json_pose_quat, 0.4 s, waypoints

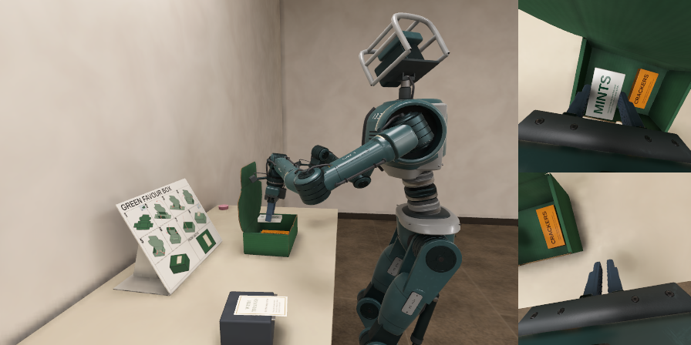R 382 -199 920, 28 0 -96, 1 -100 0, 10. L 495 63 912, 18 2 -98, 5 -100 -1, 49. Base. Camera 236 1190 1266, 25 -95 -16, -97 -25 -4
{"right": {"position": [0.382, -0.199, 0.920], "rotation": [0.001, -0.990, -0.003, -0.140], "gripper": 0.010}, "left": {"position": [0.495, 0.063, 0.912], "rotation": [0.006, -0.995, -0.026, -0.091], "gripper": 0.049}, "base": [0.000, 0.000, 0.000]}

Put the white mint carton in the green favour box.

{"left": {"position": [0.517, 0.021, 0.908], "rotation": [0.002, -0.996, -0.009, -0.094], "gripper": 0.046}}
